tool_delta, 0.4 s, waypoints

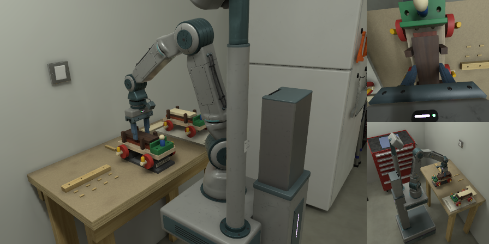R -199 454 1098, 0 100 0, -64 0 -76, 55. Base. Camera 575, -2 35 94, 100 5 0

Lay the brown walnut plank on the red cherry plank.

R500500513500501500490 B500500500
